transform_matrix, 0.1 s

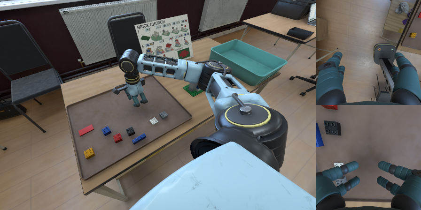R 485 -269 75, 0 3 -100, 99 -16 0, 35, tips 19 -26 110, 19 26 110, -19 26 110, -19 -26 110. L 397 339 314, 0 0 -100, 0 -100 0, 112, tips 19 66 131, 19 -66 131, -19 -66 131, -19 66 131. Head -44 50. Camera 109 -53 555, 46 -45 -77, -70 -72 0
right matrix: 0.165 0.986 0.002 0.485 0.986 -0.165 0.028 -0.269 0.028 -0.003 -1.000 0.075; gripper: 0.035; thumb: 0.019 -0.026 0.110; index: 0.019 0.026 0.110; middle: -0.019 0.026 0.110; ring: -0.019 -0.026 0.110
left matrix: 1.000 0.000 -0.002 0.397 0.000 -1.000 0.001 0.339 -0.002 -0.001 -1.000 0.314; gripper: 0.112; thumb: 0.019 0.066 0.131; index: 0.019 -0.066 0.131; middle: -0.019 -0.066 0.131; ring: -0.019 0.066 0.131
head: -0.769 0.873

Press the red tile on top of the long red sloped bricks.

right matrix: 0.165 0.986 0.001 0.505 0.986 -0.165 0.015 -0.202 0.015 -0.002 -1.000 0.072; thumb: 0.018 -0.025 0.111
left matrix: 1.000 0.001 -0.002 0.397 0.001 -1.000 -0.001 0.339 -0.002 0.001 -1.000 0.314
